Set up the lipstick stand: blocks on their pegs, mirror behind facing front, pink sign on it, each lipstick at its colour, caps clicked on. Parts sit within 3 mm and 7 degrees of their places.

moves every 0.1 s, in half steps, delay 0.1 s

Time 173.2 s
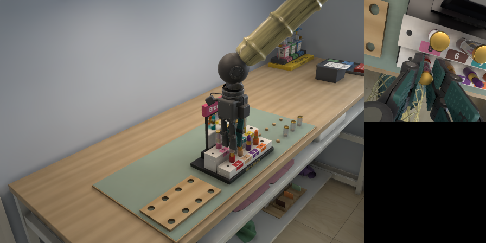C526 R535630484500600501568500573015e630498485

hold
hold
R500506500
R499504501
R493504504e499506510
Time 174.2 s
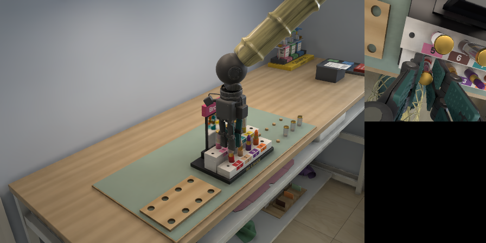C526 R535630483500600501568499573015e629498485

R517508511e514504511
R506508520e507508515
R490506513e493510510
R482502502e484504502
R490504493e486500494
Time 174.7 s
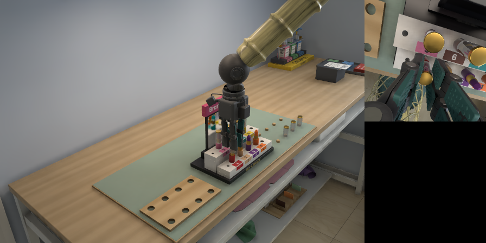C526 R535631485500600500568500573015e629499487

R501506490e496498496
R507504493
hold
hold
hold
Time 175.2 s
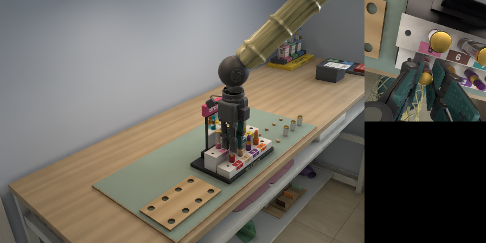C526 R535632484500600501568500573015e629499486

R500512500
R500522500
R500528500
R500532500
R500534500
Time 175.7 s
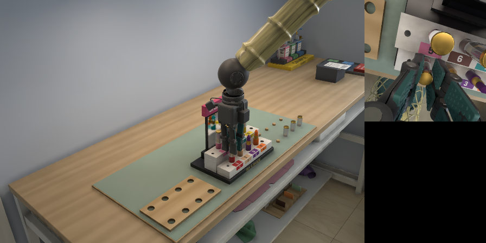C526 R535634484499600501568500573015e627499486

R500530500
R501516501
R501502501
R501500501
R500500500
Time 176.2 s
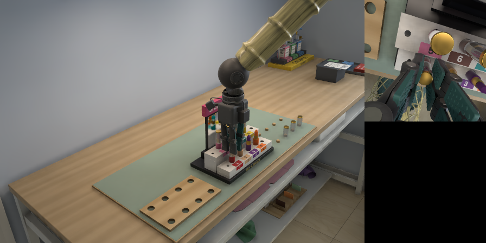C526 R535634484499600500568500573015e628499486

hold
hold
R500500500500500500514
hold
hold
